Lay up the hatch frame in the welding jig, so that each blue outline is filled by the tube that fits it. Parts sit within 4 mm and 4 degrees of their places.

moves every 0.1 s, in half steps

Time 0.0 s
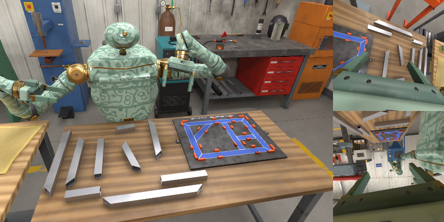C533 R396608436597522513483516597110e329653472 L516606454487582445404476486110e576604507

hold
L500498502
Re502498504 L500492502e501490506
Re501494510 L500484502e501480510
R500500502e500490516 L500478502e501474512
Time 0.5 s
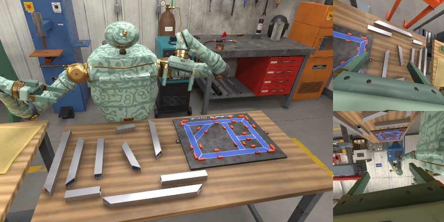C533 R396608436597521513483516597110e329652472 L516604454488582445404476486110e576602508

Re502488518 L500474504e499470514
R500502500e502484522 L500470502e499466514
Re502480524 L500466502e499462514
Re501476526 L500462502e497458514
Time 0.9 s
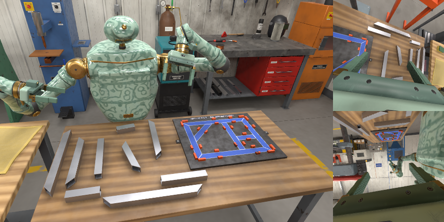C533 R396609436597521513483516597110e330649477 L516598454488582445404476486110e575594511

Re501474526 L500458500498500500500e497456514
Re501472526 L500458500e497456512
R500500500e501472526 L500456500e497454512
Re501470526 L500456502e497454512
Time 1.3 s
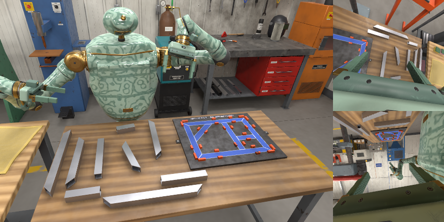C533 R396609436597521513483516597110e330643482 L516590454488582444404476486110e575585514

Re499468526 L500458502e497454510
R500498500e500470524 L500462500e497458510
R500498500e500472520 L500464500e497462508
Re500474518 L500468500e497466506
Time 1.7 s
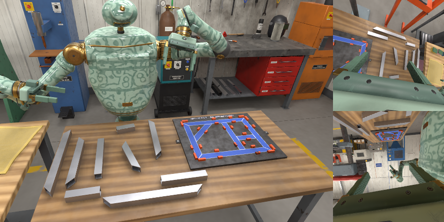C533 R396608436597522513483516597110e330637487 L516581454488582444404476486110e574576516

R500498500e501478514 L500474500e497470506
Re501484512 L500478500e498476504
L500482500e498480504
L500490500502500500500e500488502
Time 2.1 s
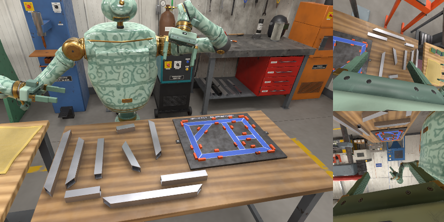C533 R396608436597522513483516597110e330633490 L516576454488582444404476486110e574570517

L500496500e498492500
hold
hold
hold
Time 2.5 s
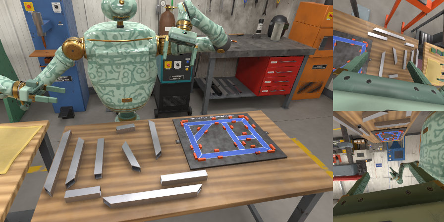C533 R396608436597522513483516597110e330633490 L516576454488583445404476486110e574569517

hold
hold
R500496500500502498500
R504492498502502496500e500500502
R506488497505504494500e498498502
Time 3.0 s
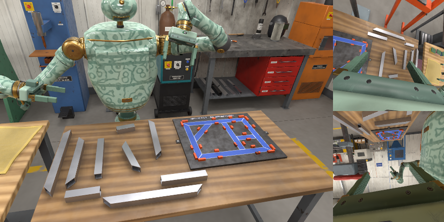C533 R396608436597521512484515598110e330633490 L516576454488583445404476486110e574569517

R511484495505506492500e498498502
R513478493507508489500e498500504
R515470491512508485500e498500502
R517464488514510481500e498500502
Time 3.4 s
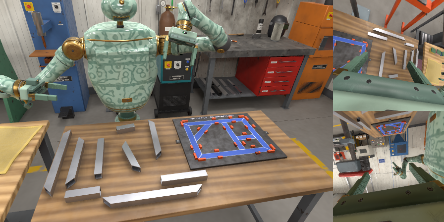C533 R399603434599512508490510599110e330632490 L516576454488583445404476486110e574570517

R520458486518512478500e498498504
R518452484523514474500e497498506
R514446479527514469500e497500506
R510442477534514465500e497500506
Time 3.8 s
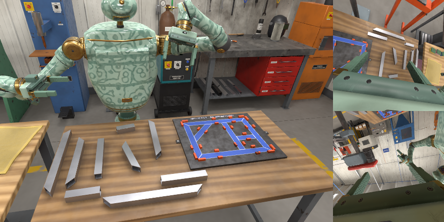C533 R402593430600493499500495600110e329632491 L516576454488583445404476486110e574569517

R507438473540514462500e497500508
R501436468546514459500e497500508
R494436461553512453500e497500508
R487442454559512450500e497500508
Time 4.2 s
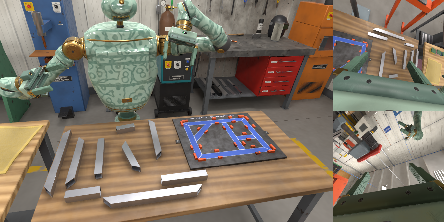C533 R403580423593467483503461592110e328631492 L516576454488583445404476486110e574569517

R479450448564510448500e497500508
R472464441570508445500e497500508
R466480436574506443500e497500508
R463498432580506442500e495500510
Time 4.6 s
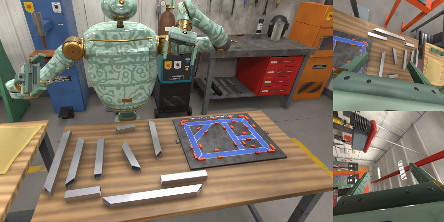C533 R397572411574449456484424562110e327631494 L516576454488583445404476486110e574569517

R463520430585506440500e495498510
R465544434585506440500
R468566440586506443500
R471588449590508445500
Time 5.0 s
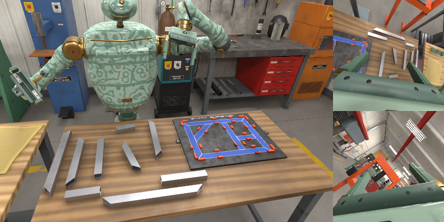C533 R390581397550460424448415511110e326630495 L516576454488583445404476486110e574569517

R478606462590510449500
R486618478587512453500e495498506
R490628497585516456500e495498506
R492630515582518462500
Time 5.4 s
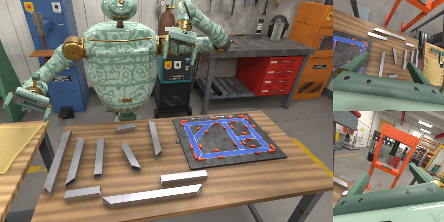C533 R386605392535500406421447470110e325630497 L516576454488583445404476486110e574570517

R495628532579518470500
R497626546577518476500
R498616558572518481500
R495604568567520489500
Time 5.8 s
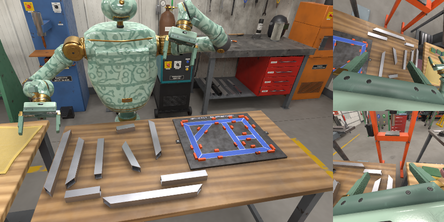C533 R386632401527545415409484463110e325630499 L516576454488583445404476486110e574569517

R494592574561518494500
R492580576555516498500e494490499
R488566573548516503500e496494500
R487556569544514505500e498494498
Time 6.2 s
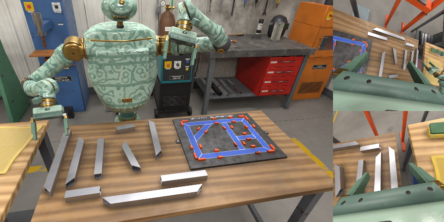C533 R384649417519575436404500472110e323629500 L516576454488583445404476486110e574570517

R487544563538512506500e498494498
R488534557531508507500e498496498
R489526549525506509500e498496498
R488520539519506508500e498498498
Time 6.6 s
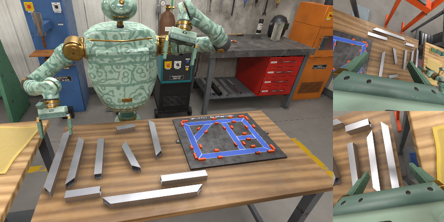C533 R382657430511588455402501479110e323628500 L516576454488583445404476486110e574569517

R491514529516504506500e498498498
R494508521512502503500e498498498
R495504512508502503500e498498498
R497502506
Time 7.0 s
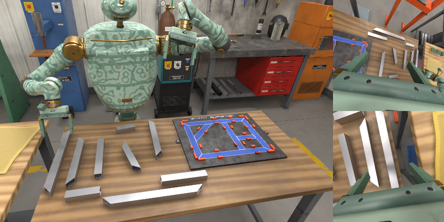C533 R380659434507592462402500482110e323628500 L516576454488583445404476486110e574569517

hold
hold
hold
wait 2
R498506496500500500460
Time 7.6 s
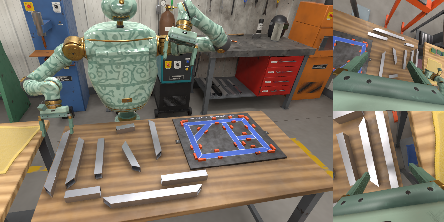C533 R380660434507592463402500482108e323628500 L516576454488583445404476486110e574569517

R499512492500500500460
R499512492500500500460
R499514490498500500482
R503536474
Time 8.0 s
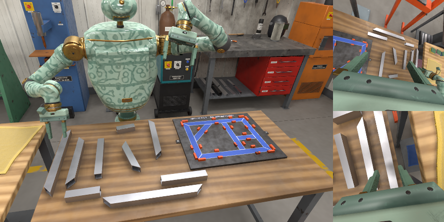C533 R380663432507592462402500482052e324629500 L516576454488583445404476486110e574569517

R505562454
R508576443
R510574447
R508556461
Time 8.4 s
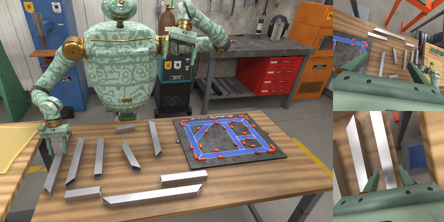C533 R382679421507593463402500481052e332638498 L516576454488583445404476486110e574569517

R504530478
R501512490
hold
hold
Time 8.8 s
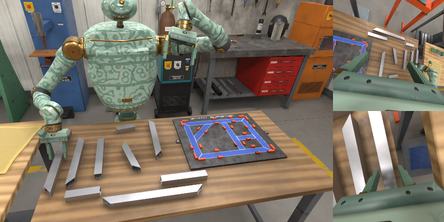C533 R382681419507592462402500481052e335640497 L516576454488583445404476486110e574569517

R500500500500500500460
R500500500500500500460
R500500500500500500462
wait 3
R500484500
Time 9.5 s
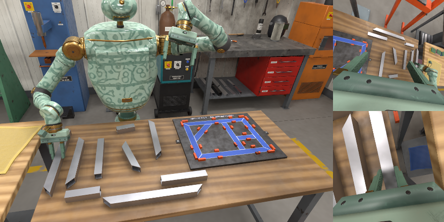C533 R382681419507592462402500481032e335640497 L516576454488583445404476486110e574569517

R500468500e497496494
R500444500e493488485
R506430503500496500500
R523426508500490500500
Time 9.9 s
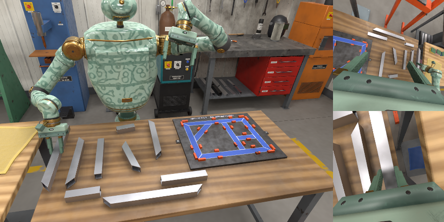C533 R382672419507593463402500481032e333637494 L516576454488583445404476486110e574569517

R545434515498482500500
R580456524498468500500e520502464
R611478534500454500500e542520460
R629490539500446500500e561530458
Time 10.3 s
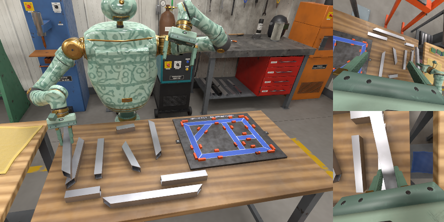C533 R398662424515593465409499459032e337637486 L516576454488583445404476486110e574569517

R636494542500444498500e573532459
R640498545500444498500e581530460
R640498545500442498500e589526459
R638498544500442498500e594520463
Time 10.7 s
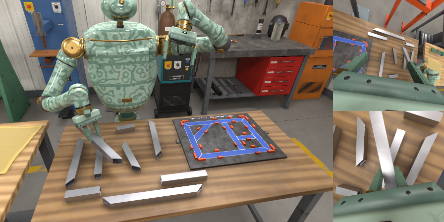C533 R427662433528593475433500425032e354643477 L516576454488583445404476486110e574569517

R638496546500442498500e600516466
R638498546498444498500e604510470
R636500546500444498500e607504477
R636502544500444498500e611498481
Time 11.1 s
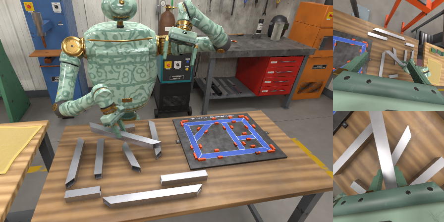C533 R457662442536593489471500404032e377645470 L516576454488583445404476486110e574569517

R634502544500444498500e612492487
R626504543500448498500
R616504540500452498500
R591506534500462498500
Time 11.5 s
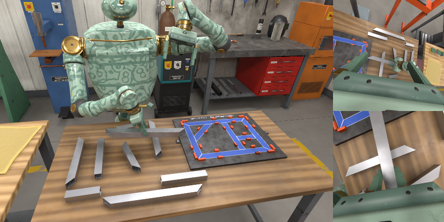C533 R484664451537593504511500401032e400642467 L516576454488583445404476486110e574569517

R566504525500474498500
R539504514500484498500
R517502506
R506500501500498498500
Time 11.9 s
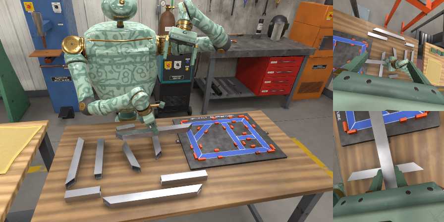C533 R494665454537593509525499403032e408640468 L516576454488583445404476486110e574569517

hold
hold
hold
R498498502 B500501500
B499504500
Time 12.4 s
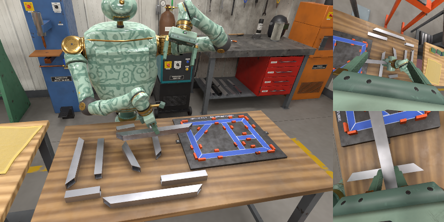C533 R494665454537592509525499403032e409640468 L516576454488583445404476486110e574569517

B497508499
B496513499
B494517499
B493522498
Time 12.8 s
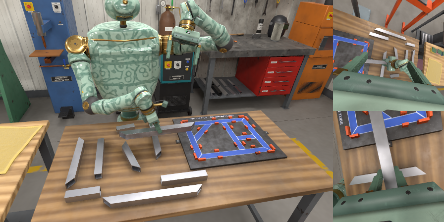C533 R499665457537592509525499403032e413640471 L520576456488583445404476486110e578569519

B492526497
B491529497
B489532498
B488536498
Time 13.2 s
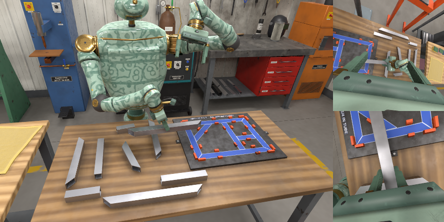C533 R509665463537592509524500403032e423640478 L530576462487583445404476487110e589569525

B488539497
B487541496
B487542496
B486544497
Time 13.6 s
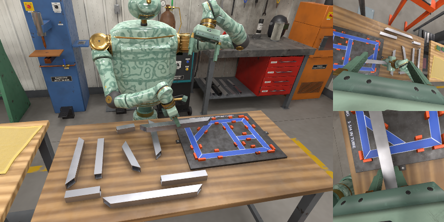C533 R523665472537592508523499403032e438640488 L545576471486583445404476488110e604569533

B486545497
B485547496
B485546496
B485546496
